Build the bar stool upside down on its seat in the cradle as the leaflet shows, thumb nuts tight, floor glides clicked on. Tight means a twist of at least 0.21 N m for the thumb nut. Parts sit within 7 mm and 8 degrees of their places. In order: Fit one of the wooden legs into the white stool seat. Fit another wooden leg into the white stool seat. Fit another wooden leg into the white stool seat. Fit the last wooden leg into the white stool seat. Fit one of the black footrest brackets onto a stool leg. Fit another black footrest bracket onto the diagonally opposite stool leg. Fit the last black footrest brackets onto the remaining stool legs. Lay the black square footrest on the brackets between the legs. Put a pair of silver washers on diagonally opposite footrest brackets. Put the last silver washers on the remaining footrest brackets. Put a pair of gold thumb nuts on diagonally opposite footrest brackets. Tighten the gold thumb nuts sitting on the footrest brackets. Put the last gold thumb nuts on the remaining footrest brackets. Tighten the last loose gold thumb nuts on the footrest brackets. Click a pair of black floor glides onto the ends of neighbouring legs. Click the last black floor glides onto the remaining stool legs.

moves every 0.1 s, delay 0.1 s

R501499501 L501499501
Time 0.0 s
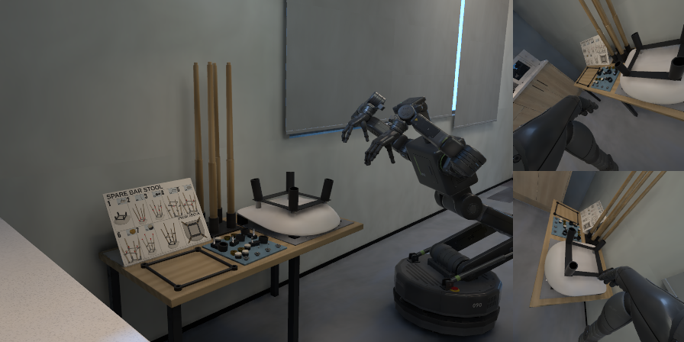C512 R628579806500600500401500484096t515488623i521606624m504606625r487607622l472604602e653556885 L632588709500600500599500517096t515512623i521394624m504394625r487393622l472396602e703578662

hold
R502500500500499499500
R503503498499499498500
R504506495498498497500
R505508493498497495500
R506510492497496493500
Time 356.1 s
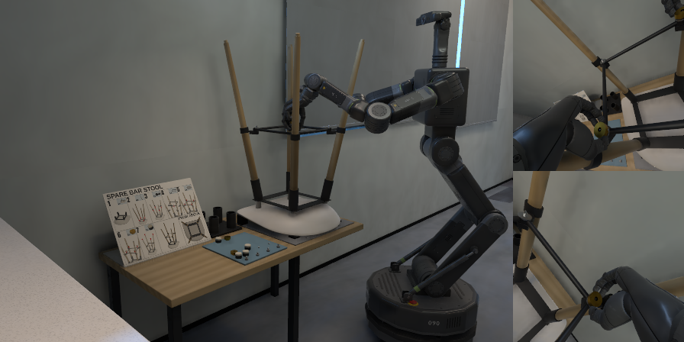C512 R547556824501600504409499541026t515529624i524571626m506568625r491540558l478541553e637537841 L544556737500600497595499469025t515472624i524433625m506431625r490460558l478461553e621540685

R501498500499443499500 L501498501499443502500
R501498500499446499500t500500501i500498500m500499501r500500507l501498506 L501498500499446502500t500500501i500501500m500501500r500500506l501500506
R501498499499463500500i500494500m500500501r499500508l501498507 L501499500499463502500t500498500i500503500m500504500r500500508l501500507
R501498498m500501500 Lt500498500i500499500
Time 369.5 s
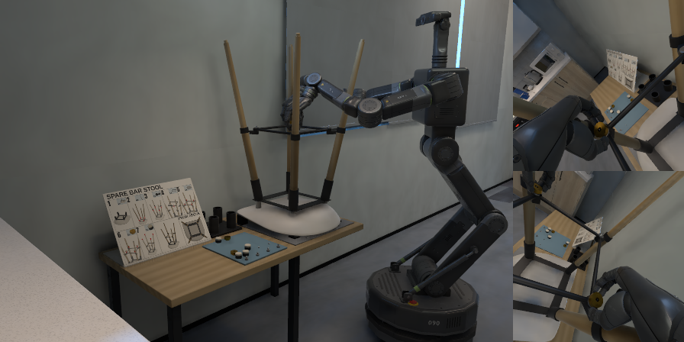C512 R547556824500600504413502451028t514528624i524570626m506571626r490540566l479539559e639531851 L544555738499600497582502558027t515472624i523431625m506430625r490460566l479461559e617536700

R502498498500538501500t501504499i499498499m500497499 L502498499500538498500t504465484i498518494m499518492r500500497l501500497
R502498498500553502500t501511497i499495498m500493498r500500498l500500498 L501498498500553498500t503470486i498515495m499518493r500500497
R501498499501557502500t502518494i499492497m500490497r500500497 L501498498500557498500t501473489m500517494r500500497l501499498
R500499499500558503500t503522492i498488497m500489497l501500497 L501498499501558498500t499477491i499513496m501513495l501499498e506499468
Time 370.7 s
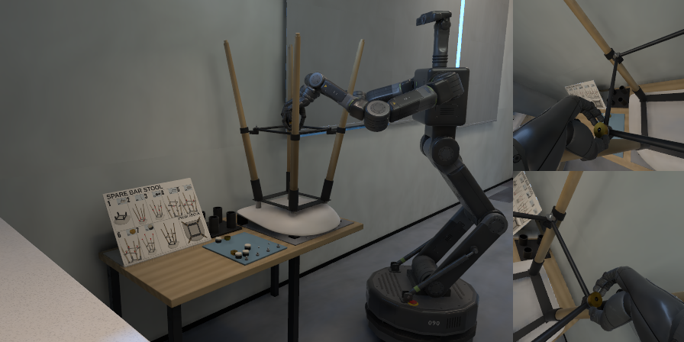C512 R547556824501600504401500517027t514529624i524571625m506570625r490540564l478540558e638534847 L544555738500600497600499493026t518471624i523431625m505430625r490460561l479460555e620538685

R501498500499444499500e499488508 L501498500499444502500t499503500m500500499r500500502l501500501
R501497499499457500500t501499501i500496501m500501501r500500502l501500502 L501498500499457501500t497501500i501503500m501504500r500500505l500501504
R501497499499478501500 L501498500499478501500t497500501
R502498498499506501500i500495500 L502499499499506500500i500504501m501499501
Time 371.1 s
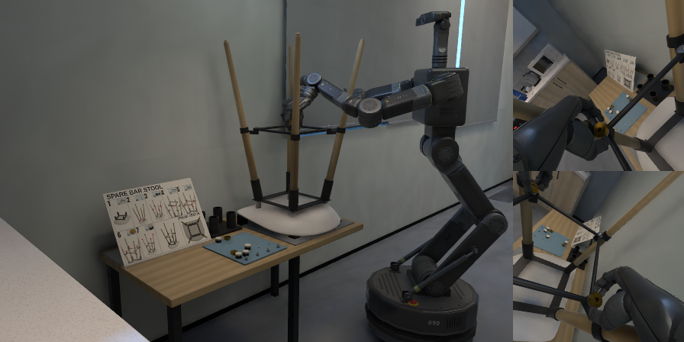C512 R547556824500600504412502452027t515528624i524569626m506570625r490540565l479539559e639531851 L544555738500600497582502557027t516473624i524432625m506430625r491460565l479461558e617536700

R502499498500533501500t501511497i499495498m500493498r500500499l500500499e503513498 L502499498500533499500t500498499i499500500m500501499e504505472
R502499498500550501500t501517495i499493498m499491497r500500497l500500497 L502499498500550498500t501490497i499504499m500505498r500500498l501499498
R501498499500557502500t501514496 L502499498500557498500t501489497i499504498m500506498r500500497
R501498499501557503500t502515496i498492498m500491497r500500497l501501497 L501499499501558498500t500487496i499506498m500506498l501499497
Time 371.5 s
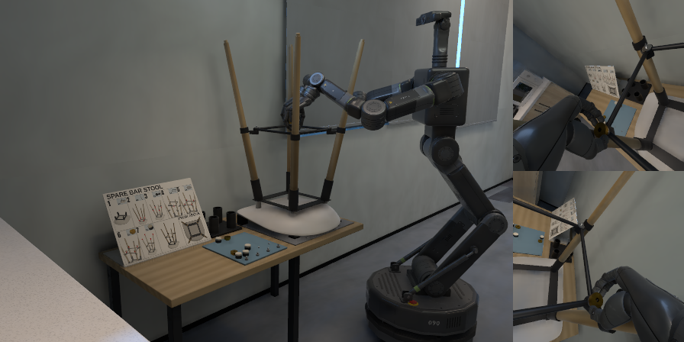C512 R547556824501600503400501497022t515531624i524567625m506569625r491540564l479540557e640534850 L544555738500600496599500513022t517470623i523433625m506432625r490460565l479461558e619538692

R500499500501558502500i498491498r500500497e484491469 L500498500501559498500t499486496i499507498m500507498r500500497
R500498500500546502500t501507498i499495499m500496499r500500499l500500499 L500498500501546499500t499493498i500503499m500504499r500500499
R501498501500524501500t500500499i501500500m499500500r500500502l500499501 L501498500501523500500t500501500i500499500m500499500r500500501l500500501
R502498502500495500500t500499500i500501500m500501500r500500502 L501498501501495501500t500501500r500500502
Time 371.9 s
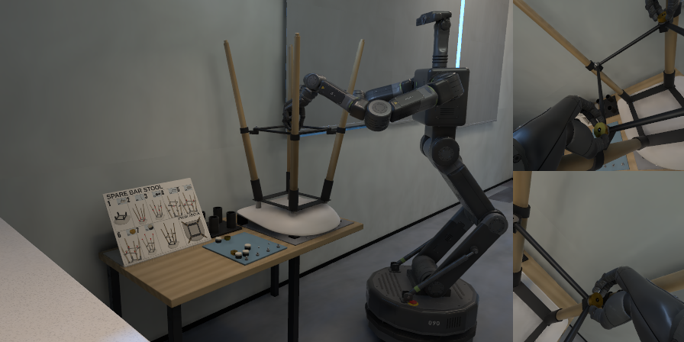C512 R547556823500600503421498562022t515531624i524567626m506568625r491540562l479540555e635533841 L544555737500600496585498447021t517469623i523434625m506432624r491460562l479460556e621537683

R502498502500468499500t500499500i500502500m500502500l500500501 L502499502500468501500t500502500i500498500m500498500
R502498502500450498500t500498500i500503500m500503500 L502499502500450502500
R502499501500443498500i500502500e513500528 L501499502500443502500m500499500
R501499501499442499500m500500499 L500499501500443502500
